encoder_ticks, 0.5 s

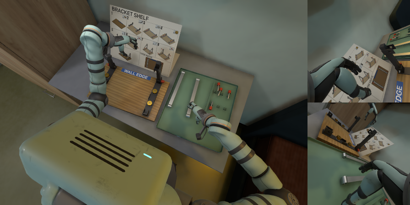R joints 42 59 -50 123 62 -53 33, 442 -109 61, 11 14 -98, 62 76 18, 81, tips 13 -10 103, 17 89 104, 3 90 105. L joints 45 23 25 107 91 -132 31, 549 295 229, 17 -15 -97, -86 45 -22, 47, tips 13 -8 104, 18 -67 105, 4 -70 105. Torso joints 235. Base. Camera 149 -76 833, 31 22 -92, 46 -89 -5
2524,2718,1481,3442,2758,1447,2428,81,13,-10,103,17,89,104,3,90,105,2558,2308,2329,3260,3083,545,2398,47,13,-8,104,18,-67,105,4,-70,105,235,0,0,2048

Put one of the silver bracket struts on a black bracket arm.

2524,2718,1480,3441,2758,1448,2427,81,13,-10,103,18,89,104,3,90,105,2670,2300,2169,3245,3166,492,2501,30,13,-19,104,18,-60,105,4,-61,105,235,0,0,2048
